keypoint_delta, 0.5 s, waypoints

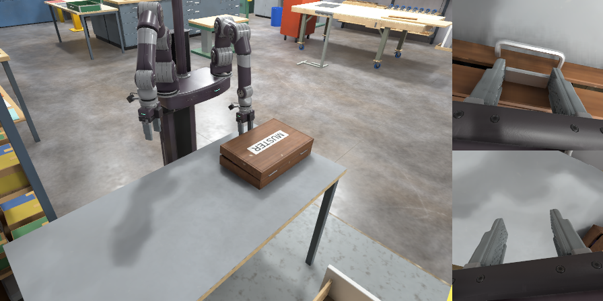R -286 609 1005, 0 100 0, 27 0 96, 60. L 117 801 1334, 6 99 -15, 72 6 69, 60. Base. Camera 893, 1 57 82, 100 -1 0

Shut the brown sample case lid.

R500500501 L501509500494500499501501505 B500500500
